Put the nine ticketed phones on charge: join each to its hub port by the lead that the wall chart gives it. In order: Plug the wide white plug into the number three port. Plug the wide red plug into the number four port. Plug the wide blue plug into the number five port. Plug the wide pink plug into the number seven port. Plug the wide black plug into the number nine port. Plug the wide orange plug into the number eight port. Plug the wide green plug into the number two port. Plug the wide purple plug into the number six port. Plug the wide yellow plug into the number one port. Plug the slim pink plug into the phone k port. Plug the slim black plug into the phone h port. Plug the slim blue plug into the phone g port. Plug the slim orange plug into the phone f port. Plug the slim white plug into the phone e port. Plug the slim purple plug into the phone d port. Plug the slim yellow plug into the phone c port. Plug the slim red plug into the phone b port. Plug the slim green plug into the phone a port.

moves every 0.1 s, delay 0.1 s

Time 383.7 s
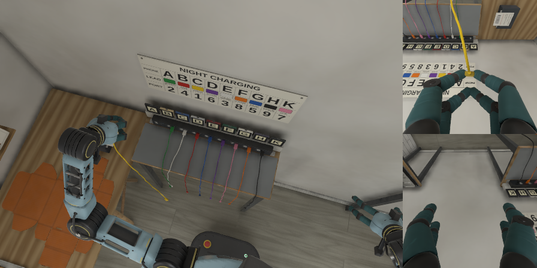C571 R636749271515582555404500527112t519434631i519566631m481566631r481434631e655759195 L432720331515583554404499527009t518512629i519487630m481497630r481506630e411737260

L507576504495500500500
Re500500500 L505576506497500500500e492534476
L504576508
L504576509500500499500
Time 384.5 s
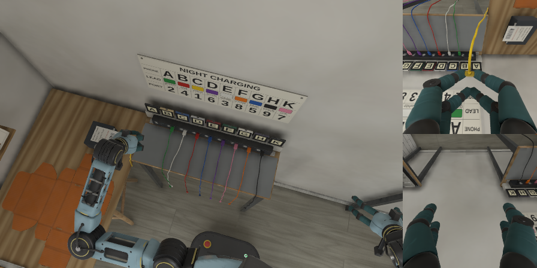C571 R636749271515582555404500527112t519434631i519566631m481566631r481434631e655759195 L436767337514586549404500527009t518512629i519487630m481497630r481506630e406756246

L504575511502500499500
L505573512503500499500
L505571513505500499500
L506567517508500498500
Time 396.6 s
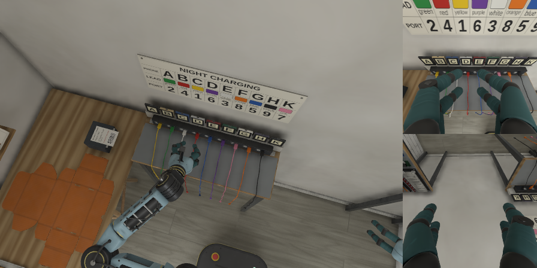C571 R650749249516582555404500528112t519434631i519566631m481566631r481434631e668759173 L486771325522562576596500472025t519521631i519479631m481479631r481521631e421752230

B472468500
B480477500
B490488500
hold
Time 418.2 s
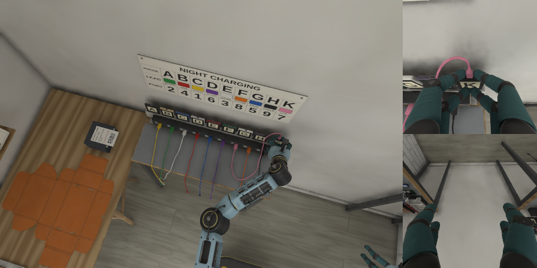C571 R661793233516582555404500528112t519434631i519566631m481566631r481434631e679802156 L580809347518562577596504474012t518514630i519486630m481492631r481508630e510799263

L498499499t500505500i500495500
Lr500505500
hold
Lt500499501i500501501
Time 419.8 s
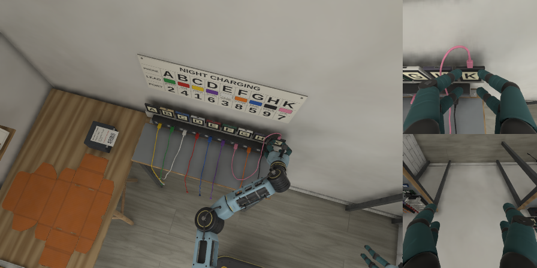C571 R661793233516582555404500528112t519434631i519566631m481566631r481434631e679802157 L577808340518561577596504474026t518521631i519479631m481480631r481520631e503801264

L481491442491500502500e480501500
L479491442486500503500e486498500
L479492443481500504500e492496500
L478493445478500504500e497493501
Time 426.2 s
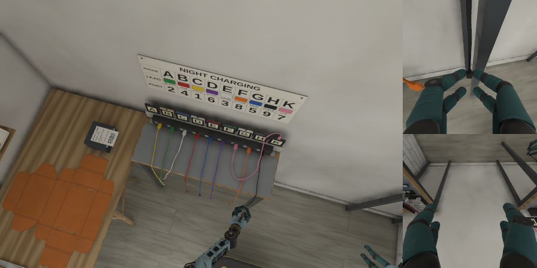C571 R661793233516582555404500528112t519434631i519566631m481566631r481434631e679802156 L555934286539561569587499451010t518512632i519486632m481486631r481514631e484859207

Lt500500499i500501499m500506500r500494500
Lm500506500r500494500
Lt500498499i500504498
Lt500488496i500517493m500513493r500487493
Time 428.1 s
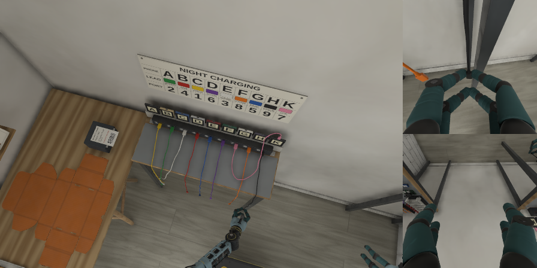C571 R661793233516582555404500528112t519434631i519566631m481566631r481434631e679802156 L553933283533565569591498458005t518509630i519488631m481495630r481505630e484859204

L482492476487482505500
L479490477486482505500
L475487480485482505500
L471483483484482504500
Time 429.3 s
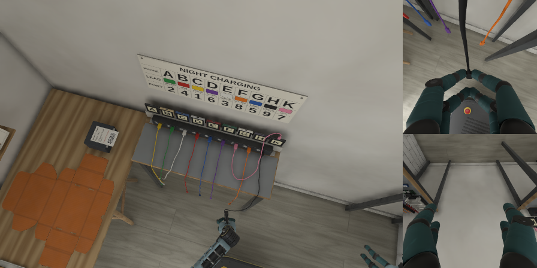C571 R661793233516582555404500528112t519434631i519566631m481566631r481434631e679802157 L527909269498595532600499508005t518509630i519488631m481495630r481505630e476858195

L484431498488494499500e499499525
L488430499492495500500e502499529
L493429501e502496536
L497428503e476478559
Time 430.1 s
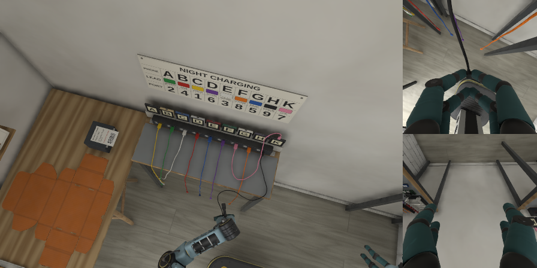C571 R661793233516582555404500528112t519434631i519566631m481566631r481434631e679802157 L523865269498598522599499514005t518509630i519488631m481495630r481505630e466847222

L499433513508504501500e483439549
L502434519511506500500e492447539
L504436525515509500500e498458530
L505437530518511500500e500460525
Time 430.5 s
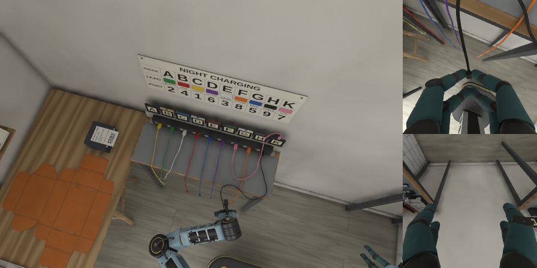C571 R661793233516582555404500528112t519434631i519566631m481566631r481434631e679802157 L523844274498595531600499509005t518509630i519488631m481495630r481505630e458827240

L506439533520512500500e499463520
L508440534521512500500e501469517
L510445537521512499500
L514450540522512498500
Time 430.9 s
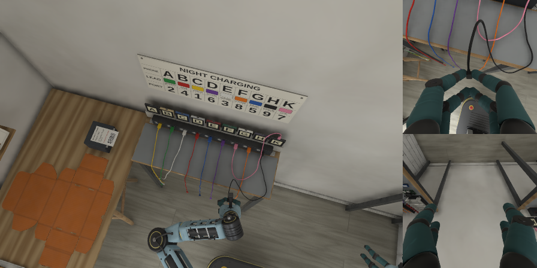C571 R661793233516582555404500528112t519434631i519566631m481566631r481434631e679802157 L526825285503587550600499496005t518509630i519488631m481495630r481505630e459816247

L518457545522511498500
L521463549523511497500
L524468552523510496500
L526472554522510496500
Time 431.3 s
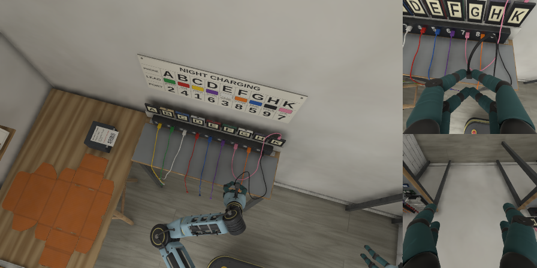C571 R661793233516582555404500528112t519434631i519566631m481566631r481434631e679802157 L532811300512573567599499484005t518509630i519488631m481495630r481505630e462811251

L529476555519509496500
L531481556516507497500
L533486558511505498500
L535491558
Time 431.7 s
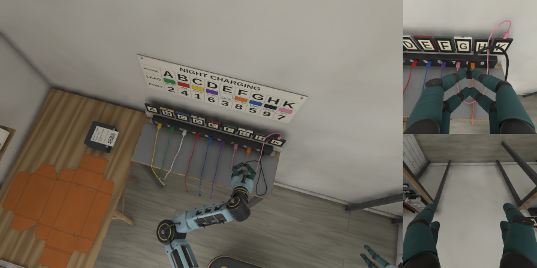C571 R661793233516582555404500528112t519434631i519566631m481566631r481434631e679802157 L540804316520560577597499475005t518509630i519488631m481495630r481505630e468811254

L536496558503502499500t500478488i500538474
L535499556500501500500
L532502553498501500500e547484515
L528504548497500501500
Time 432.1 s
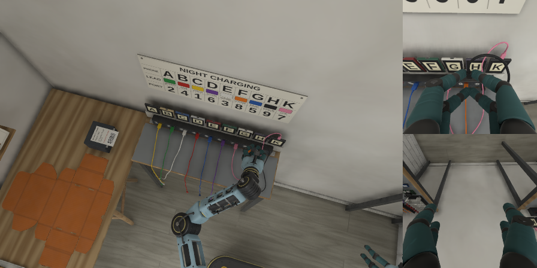C571 R661793233516582555404500528112t519434631i519566631m481566631r481434631e679802157 L553801337522557579596500473005t518509630i519488631m481495630r481505630e482810260

L522504541497500501500
L517505533498500501500
L511505523498500500500
L507504515
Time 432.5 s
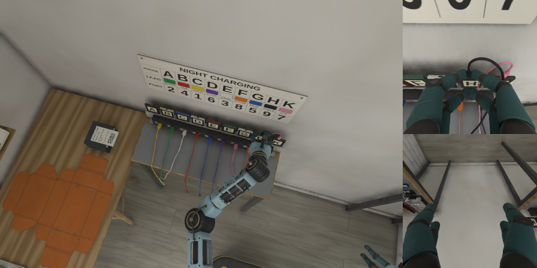C571 R661793233516582555404500528112t519434631i519566631m481566631r481434631e679802157 L560802349522561577596500473005t518509630i519488631m481495630r481505630e495804264

L504503508
L501502504500500500500
hold
hold
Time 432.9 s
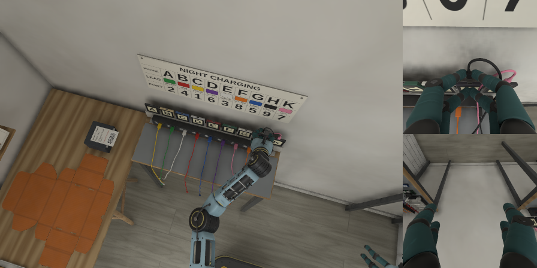C571 R661793233516582555404500528112t519434631i519566631m481566631r481434631e679802157 L562804353522562576596500473005t518509630i519488631m481495630r481505630e499802264

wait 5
L498499498
hold
hold
hold
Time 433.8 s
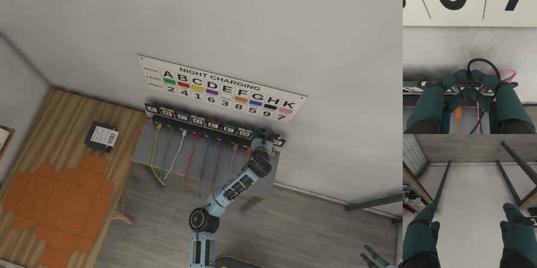C571 R661793233516582555404500528112t519434631i519566631m481566631r481434631e679802157 L562804353522561576596500472005t518509630i519488631m481495630r481505630e499802264

hold
L499501499500499501500
L499502498499498502500
L500504496499497503500
L500505495498496504500
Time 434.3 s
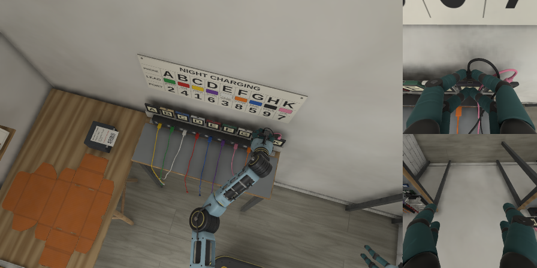C571 R661793233516582555404500528112t519434631i519566631m481566631r481434631e679802157 L562804353520562576596501474005t518509630i519488631m481495630r481505630e500802264

L500506496
L500506498499498502500
L499507499t500477486i500537475
L499507499
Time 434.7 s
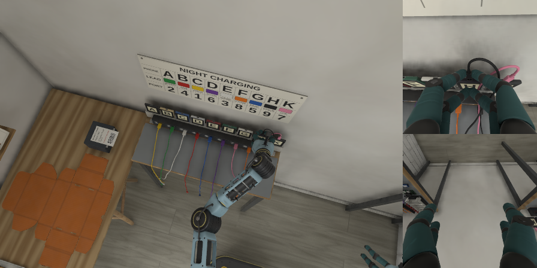C571 R661793233516582555404500528112t519434631i519566631m481566631r481434631e679802157 L562806352516564575597504477005t518509630i519488631m481495630r481505630e501802264

L499507500
L499507500
L499508501
L499509501
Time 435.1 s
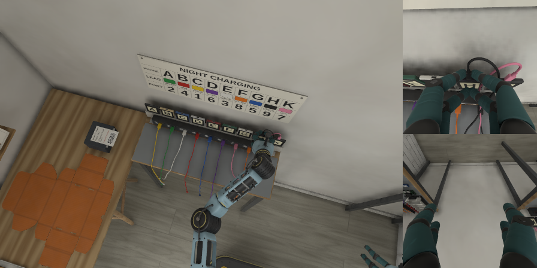C571 R661793232516582555404500528112t519434631i519566631m481566631r481434631e679802157 L562808352515563576597504477005t519509630i519488631m481495630r481505630e501803264

L499509502
L499509502
L499509502
L499510502
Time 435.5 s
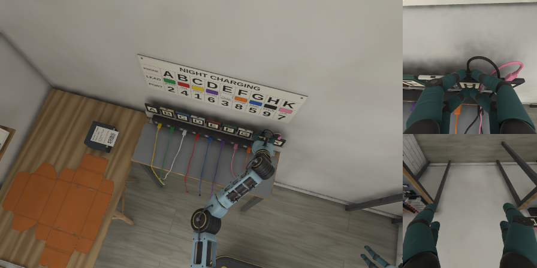C571 R661793232516582555404500528112t519434631i519566631m481566631r481434631e679802157 L562808352516563576597504477005t519508629i519487631m481495630r481505630e501803264

L499510502
L499508502
L499508501
hold
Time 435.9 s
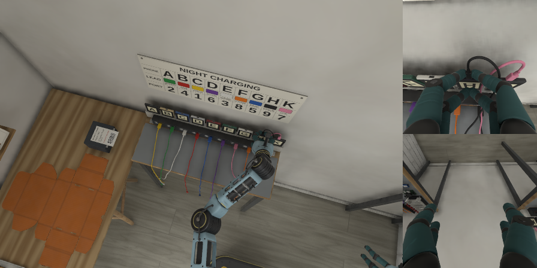C571 R661793232516582555404500528112t519434631i519566631m481566631r481434631e679802157 L563809353516563576597504477005t519509629i519487631m481495630r481505630e501804264

hold
L499506501
L498504500
L498502499
L498501499
hold
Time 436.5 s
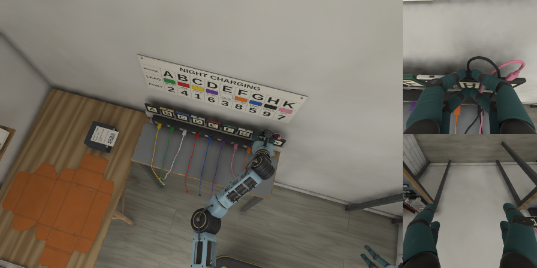C571 R661793232516582555404500528112t519434631i519566631m481566631r481434631e680802157 L562809352516563576597504477005t519508629i519487631m481495630r481505630e501804264

Lt500478488i500537476m500530478r500470478
L499501500t500485493i500528484m500521486r500479486
Lt500500499i500508495m500501497r500499497
Lt500511501i500493499m500486501r500514501
Lt499513501i500491499m500485501r500516501
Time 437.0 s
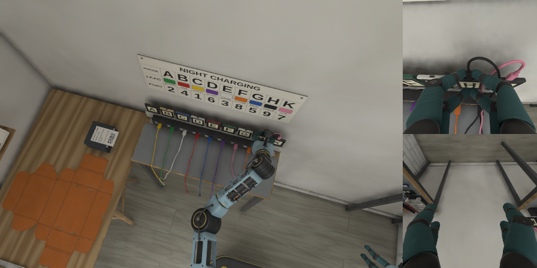C571 R661793232516582555404500528112t519434631i519566631m481566631r481434631e680802157 L562809352515564576597504477006t519509630i519487631m481494630r481505630e501804264

Lt499512502i500490501r500514502
Lt500506501i500494501m500492501
Lt500501500i500498500
Lt500499500
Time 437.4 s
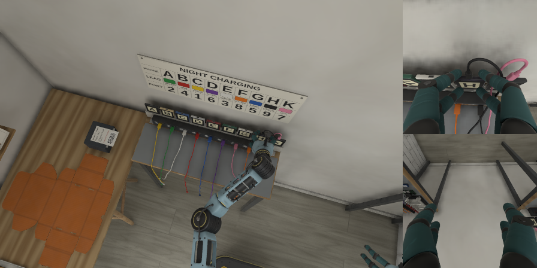C571 R661793233516582555404500528112t519434631i519566631m481566631r481434631e679802157 L563810353515564575597504477028t518522631i519478631m481480631r481520631e501804264

Li500501500
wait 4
L497499496
L496498491
L494497482e487503500
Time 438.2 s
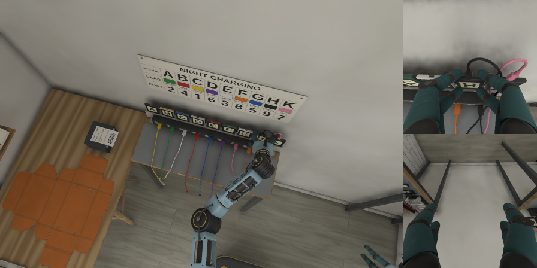C571 R661793233516582555404500528112t519434631i519566631m481566631r481434631e679802157 L562809352515564575597504477026t518521631i519479631m481479631r481521631e501804264

L491495473
L487494463
L483493454499500500500
L477492449496500501500
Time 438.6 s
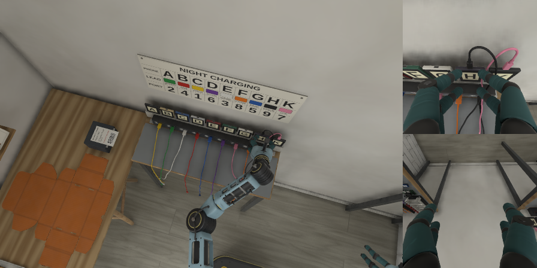C571 R661793233516582555404500528112t519434631i519566631m481566631r481434631e679802157 L561808347515564576597504477026t518521631i519479631m481479631r481521631e495806263

L470491447493500501500e467505494
L460492450488501502500e466499494
L451493453484501503500
L444494457481501504500
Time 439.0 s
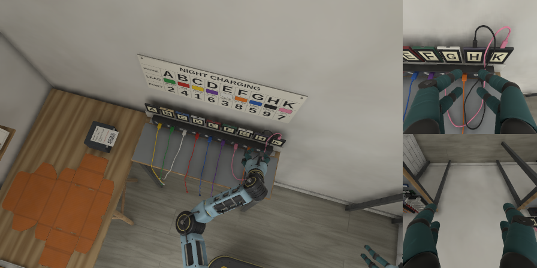C571 R661793233515582555404500528112t519434631i519566631m481566631r481434631e679802157 L552806329516567572597503476026t518521631i519479631m481479631r481521631e484808261

L441495459479501504500e464490490
L440497460478502504500e461490487
L441502461478502504500
L443510462480501504500
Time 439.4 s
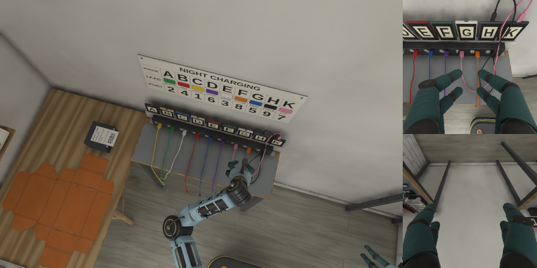C571 R661793233516582555404500528112t519434631i519566631m481566631r481434631e679802157 L534805316514581557597502474026t518521631i519479631m481479631r481521631e472807258

L446520463482501504500
L450530464485500504500
L454539464486500503500
L456544465488500503500
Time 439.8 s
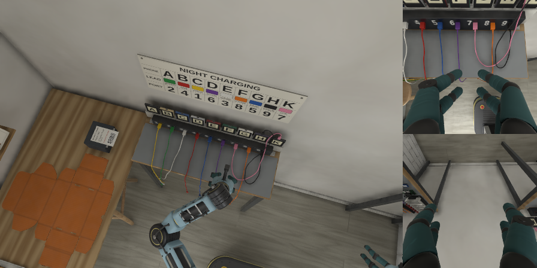C571 R661793233516582555404500528112t519434631i519566631m481566631r481434631e679802157 L517810304511591541596500473026t518521631i519479631m481479631r481521631e460807251

L457546465488500503500
L458547466489500503500
L460549468490500503500e456467446
L465552473492500503500e461450447
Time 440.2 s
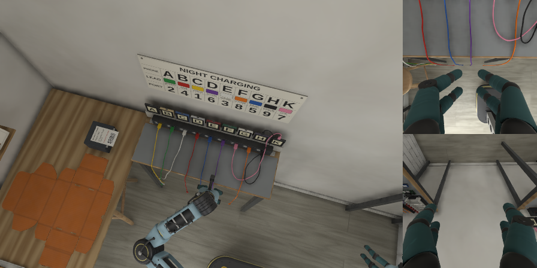C571 R661793233516582555404500528112t519434631i519566631m481566631r481434631e679802157 L504825293509595529596500473026t518521631i519479631m481479631r481521631e445807236

L470556478e474439453
L478561485499500500500e484444466
L483565491502500499500e493461480
L488568495504500498500
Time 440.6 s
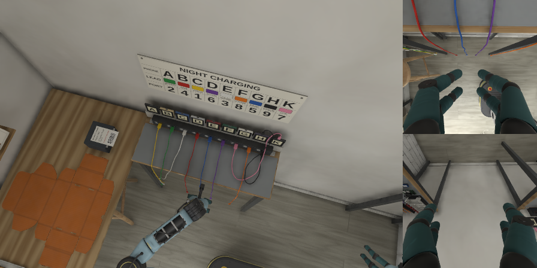C571 R661793233516582555404500528112t519434631i519566631m481566631r481434631e679802157 L494843286506597524596500473026t518521631i519479631m481479631r481521631e434791221

L489570497505500498500
L491571498507501498500
L492571499508501498500
L494571502511501497500
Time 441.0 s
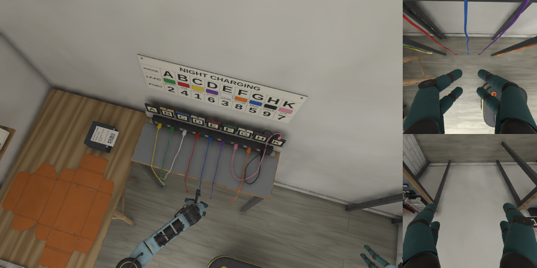C571 R661793233516582555404500528112t519434631i519566631m481566631r481434631e679802157 L490865286508596528596500473026t518521631i519479631m481479631r481521631e434788219

L496571504513500496500
L499571506517500495500
L502571508519500494500
L505570509521500494500
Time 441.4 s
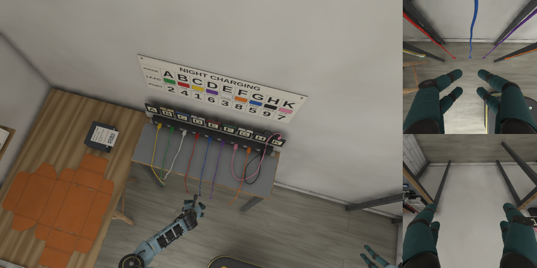C571 R661793233516582555404500528112t519434631i519566631m481566631r481434631e679802157 L488884287510592537596500473026t518521631i519479631m481479631r481521631e434798221

L507568510521498494500e515571484
L510565511519495495500e523582472
L509561513517491496500e534589461
L508555513514488498500e545585457
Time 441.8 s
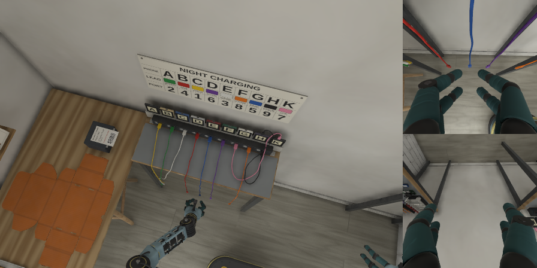C571 R661793233516582555404500528112t519434631i519566631m481566631r481434631e679802157 L490908292516580558597499474026t518521631i519479631m481479631r481521631e438818217

L506548511511486499500e552575460
L505538508508488500500e548558468
L504528504505490500500e540541477
L503516502e526524486
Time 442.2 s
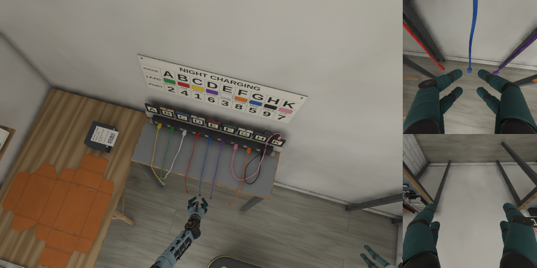C571 R661793233516582555404500528112t519434631i519566631m481566631r481434631e679802157 L493922297511572569599499485026t518521631i519479631m481479631r481521631e452842206

L502508501
hold
hold
hold
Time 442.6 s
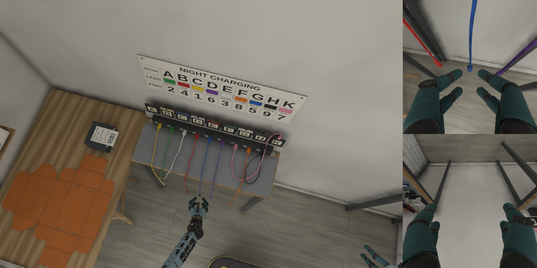C571 R661793233516582555404500528112t519434631i519566631m481566631r481434631e679802157 L493928298507570572600500491026t518521631i519479631m481479631r481521631e458848203

hold
hold
hold
L501499500
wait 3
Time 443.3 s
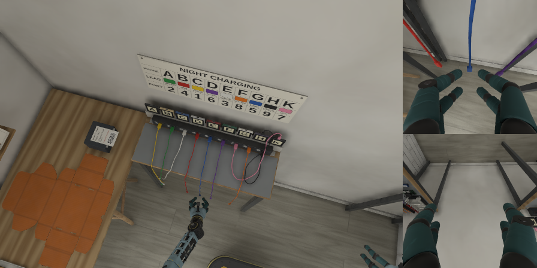C571 R661793233516582555404500528112t519434631i519566631m481566631r481434631e679802157 L494928298506569572600500491026t518521631i519479631m481479631r481521631e458848202

hold
L500502502501500500500
L500505505503501500500e510507498
L499509509505502500500e518512496
L499513512506503500500e525516495
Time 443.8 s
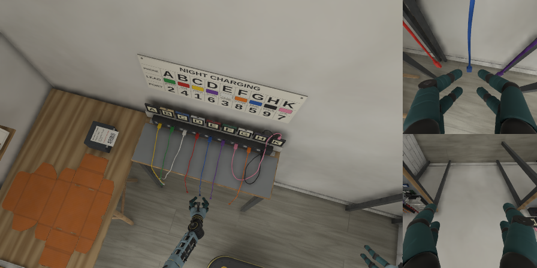C571 R661793233516582555404500528112t519434631i519566631m481566631r481434631e679802157 L494928298506569572600500491026t518521631i519479631m481479631r481521631e459849202

L499514512506504500500e528516497
L500514510506504500500e527514498
L500510506e520510499
L500506503e512506500
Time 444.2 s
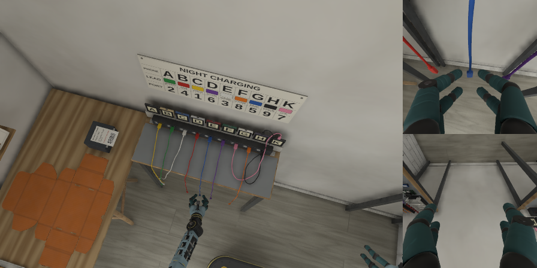C571 R661793233516582555404500528112t519434631i519566631m481566631r481434631e679802157 L493932303510564576599500487026t518521631i519479631m481479631r481521631e467854202

Le506503500
hold
hold
hold
